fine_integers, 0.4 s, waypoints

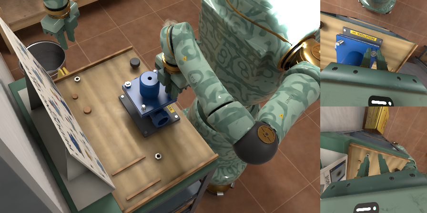R 564 -271 147, -1 -1 -100, -87 -49 1, 27. L 391 46 132, 0 0 -100, -5 100 0, 16. Base. Camera 742 456 898, -33 -42 -84, -83 55 4
56382,-27111,14707,27066,-15730,-23,2658,39089,4636,13244,-794,31379,65,1633,0,0,0

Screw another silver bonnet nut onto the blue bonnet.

56498,-27113,14635,27060,-15728,-41,2658,39440,4613,12988,13596,28188,102,0,0,3,-3
